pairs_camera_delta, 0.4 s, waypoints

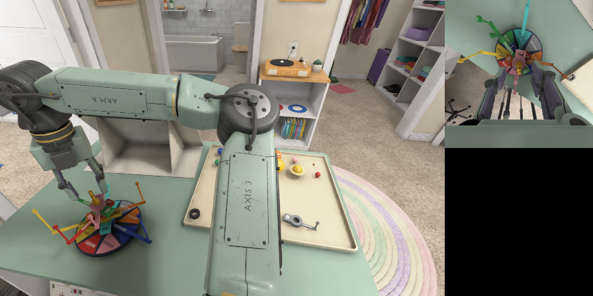R -317 94 483, 0 79 61, 85 -32 42, 48. Base. Camera 532, 0 -79 -61

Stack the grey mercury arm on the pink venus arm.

position x=+36 y=-20 z=-14 rotation rx=+0.0 ry=-0.4 rz=-0.3 grip=-1 | base forward=+0 left=+0 turn_left=+0.0
